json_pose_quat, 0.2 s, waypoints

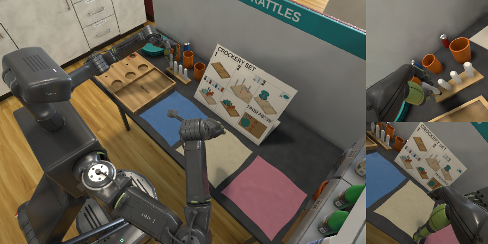R 420 -285 1000, -1 0 -100, 99 16 -1, 96, tips 15 -12 123, 21 106 124, 4 106 125, -13 107 122, -28 104 102. L 676 254 900, 0 0 -100, -100 -8 0, 8, tips 15 -35 124, 26 -55 125, 10 -60 126, -10 -42 56, -22 -42 51. Base. Camera 68 -571 1753, 37 44 -82, 76 -65 0
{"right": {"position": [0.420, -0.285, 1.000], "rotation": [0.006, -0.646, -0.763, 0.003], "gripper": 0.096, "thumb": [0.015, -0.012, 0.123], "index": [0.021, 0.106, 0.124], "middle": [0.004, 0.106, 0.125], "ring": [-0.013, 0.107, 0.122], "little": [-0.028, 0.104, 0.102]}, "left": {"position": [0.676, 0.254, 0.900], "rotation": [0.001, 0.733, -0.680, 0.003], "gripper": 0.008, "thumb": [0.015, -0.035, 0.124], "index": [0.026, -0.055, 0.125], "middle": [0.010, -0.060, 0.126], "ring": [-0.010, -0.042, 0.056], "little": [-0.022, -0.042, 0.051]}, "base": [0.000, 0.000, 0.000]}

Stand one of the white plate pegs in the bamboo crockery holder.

{"left": {"position": [0.676, 0.255, 0.900], "rotation": [0.001, 0.733, -0.680, 0.002], "gripper": 0.000, "thumb": [0.022, -0.064, 0.111], "index": [0.021, -0.041, 0.118], "middle": [0.005, -0.041, 0.116], "ring": [-0.011, -0.043, 0.056], "little": [-0.021, -0.041, 0.051]}}
